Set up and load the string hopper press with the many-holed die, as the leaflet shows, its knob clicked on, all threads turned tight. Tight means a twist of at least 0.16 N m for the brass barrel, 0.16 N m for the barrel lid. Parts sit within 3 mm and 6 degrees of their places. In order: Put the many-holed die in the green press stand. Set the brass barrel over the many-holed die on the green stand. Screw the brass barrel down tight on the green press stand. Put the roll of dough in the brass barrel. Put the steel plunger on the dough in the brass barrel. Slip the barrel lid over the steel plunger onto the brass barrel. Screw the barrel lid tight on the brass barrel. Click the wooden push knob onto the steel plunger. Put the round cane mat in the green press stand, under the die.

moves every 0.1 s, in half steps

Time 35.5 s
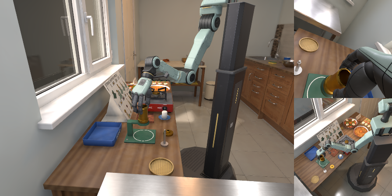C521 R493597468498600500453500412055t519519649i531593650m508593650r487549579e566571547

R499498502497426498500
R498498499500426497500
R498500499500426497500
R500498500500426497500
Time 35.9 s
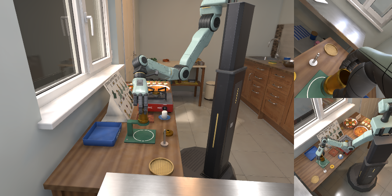C521 R493597468499600499508499400055t519519649i531593650m508593650r487549579e554564545

R499498502500428497500
R500498500500432497500
R500498500500442500500
R500498500500448500500
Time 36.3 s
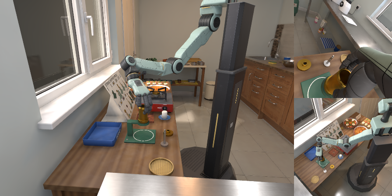C521 R493597468500600499556499417055t519519649i531593650m508593650r487549579e543550538

R500498500500450500500m500499500
R500498500500456500500t500504500i500496500m500496500
R500498500500464500500t500507500i500493500m500492500
R500498500500468500500t500510500m500495500
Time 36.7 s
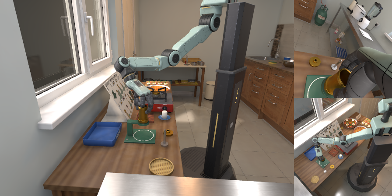C521 R493597468500600498581499441048t519522649i531589650m508590650r487549579e535536532

R500498500500474500500t500504500i500495500m500499500
R500498500500486500500t500501500i499499500m500498499
Rt500510498i499495499m500493498r500500498
Rt501519496i499491498m500489497r500500496
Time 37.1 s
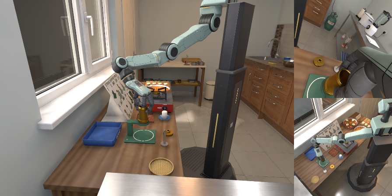C521 R493597467501600498588499452044t520524649i531587650m508588650r487549579e532528528

Rt501522495i499489498m500488497
R499500502502506501500t501523495i499488498m500487497r500500497
R499500502502518501500r500500497
R499500502500528500500r500500497
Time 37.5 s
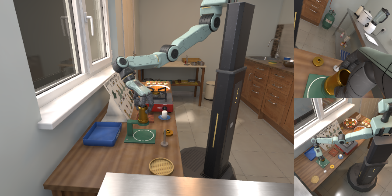C521 R493597467500600499584499446042t519526649i531586650m508587650r487549574e534532530

R499500502500534500500m500487496r500500497
R499500502500540500500r500501497
R502500501500548500500
R502500501500552500500t503522495r500501497
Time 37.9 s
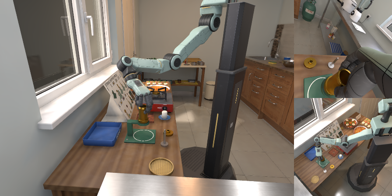C521 R493597467500600499564499423042t519526649i531586650m508587650r487550571e540547537

R499500502500554500500
R499500502500562500500
R500500503499570502500r500502499
R500500503499572502500
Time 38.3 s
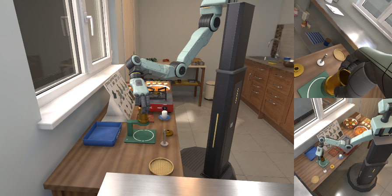C521 R493597467500600499521499402042t519526649i531586650m508587650r487550568e551561544

R500500500500574500500
R500500500502574501500
R500500500502574501500
R500500500500574500500
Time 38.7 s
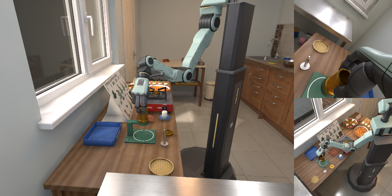C521 R493597467500600499465499406042t520526649i531586650m508587650r487552568e563570547

R500500503500572500500
R500498503502570501500
R500498500502570501500
R500500500502570501500
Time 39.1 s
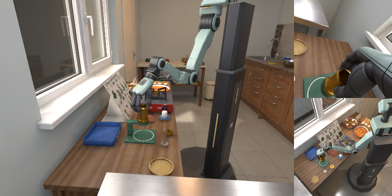C521 R493597467499600500421499439042t520526649i531586650m508587650r487552568e571573546

R499498502502570501500
R499498502502572501500
R499498502500574500500
R499498502500576500500
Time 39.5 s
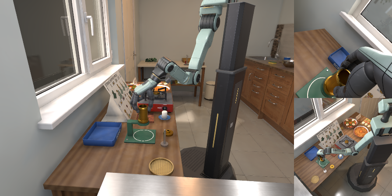C521 R493597467499600500401499490042t521525649i531586650m508586650r487552568e573571538

R499498502502578501500
R499498502503578500500
R499498502501578498500
R499498502500570500500t500523494m499489496
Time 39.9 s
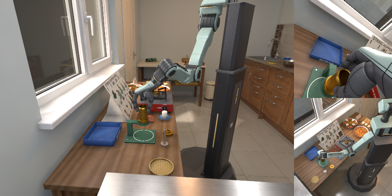C521 R493597467500600501412499548042t521525649i531586650m508586650r487552568e569561525

R499498502502560501500t500521495i498490498m499490497
R500498503500538500500t500510498i499496499m500496499
R500498503500514500500t501500500i500501500m501500500
Rt501500500m501501500
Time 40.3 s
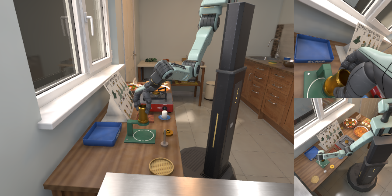C521 R493597467499600501431498572044t520523649i531586650m508586650r487552568e565553518

R502500501t501500500i500501500m500501500
R500502500500482497500i500502500m500501500
R500502500500460497500t500499500i500503500m500502500
R500500500500440500500t499496500i500506500m500506500r500499502
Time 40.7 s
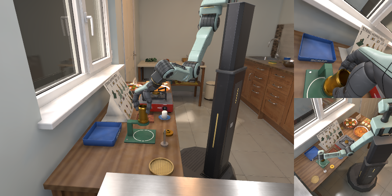C521 R493597467500600501421499561047t521522649i531588650m508588650r487552568e567556521

R502500501499426502500t499495500r500498506
R503500502499420502500t499497500r500497508
R502500501500420500500t499500500r500498508
R499500502500422500500
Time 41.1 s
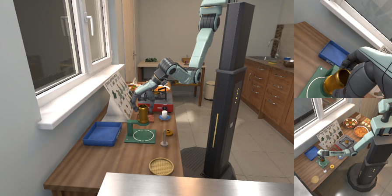C521 R493597468499600502400499507056t520518649i531593650m508593650r487549576e573568534

R500500500497424500500r500500503
R500500500497426500500r500500502
R499500502498428499500
R499500502498430499500
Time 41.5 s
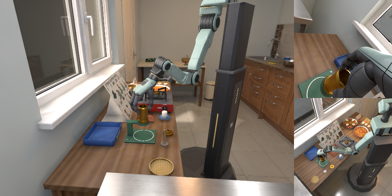C521 R493597468499600501413499451056t520519649i531593650m508593650r487549579e572573544

R500500500498430499500
R500500500498430499500
R500500500498428499500
R500500500498428499500
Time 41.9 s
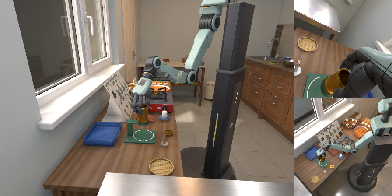C521 R493597468498600500451499413056t520519649i531593650m508593650r487549580e566572548

R497498500498428499500
R497500500500426497500
R500500500500424497500
R500498500500426497500
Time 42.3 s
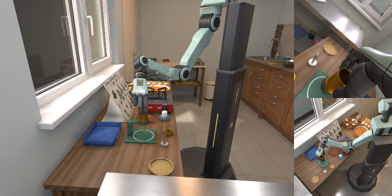C521 R493598468498600499506500400056t520519649i531593650m508593650r487549580e555564545

R499498502500428497500
R500498500500432497500
R500498500500440497500
R500496500500448500500
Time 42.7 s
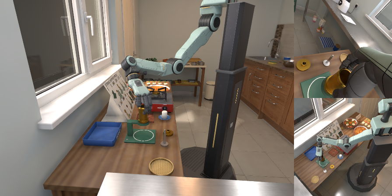C521 R493597468500600499554499416056t520519649i531593650m508593650r487549580e543551539

R500498500500450500500
R500500500500454500500t500504500i499496500m500496500
R500498500500462500500t500507500i499493500m500493500
R500498500500468500500t500505500i500495500m500494500
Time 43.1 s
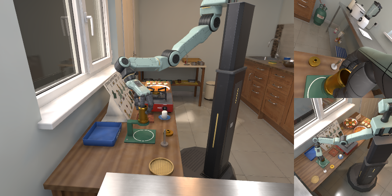C521 R493597468500600498580499440049t520522649i530590650m508590650r487549580e536537532

R500498500500472500500t500505500i500495500m500494500
R500498500500482500500t500501499i500499499m500499499
Rt500509498i499495499m500495498r500500499
Rt501518496i499492498m500492497r500500496
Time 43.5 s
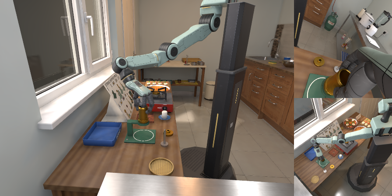C521 R493597467501600498588498452044t520524649i531587650m508587650r487549579e532527528

Rt501524495i499489498m500489497
Rt501522495r500500496
Rt501522495i499489498m500488497r500500497
R502496501r500500497
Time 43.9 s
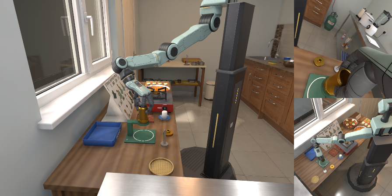C521 R493597467501600498588499452042t520526648i531586650m508587650r487549574e532527528

Ri499489498r500500497
R500496503r500501497
hold
Rr500501497
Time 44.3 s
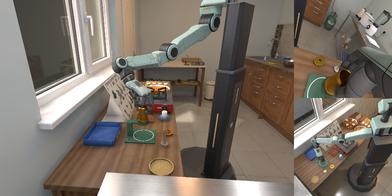C521 R493597467501600498587499452042t520526649i531586650m508587650r487549571e533528528

hold
R499496502502508501500t502526493i498487497m499486495r500501498
R499496502502522501500t503527493r499502498
R500496503500530500500
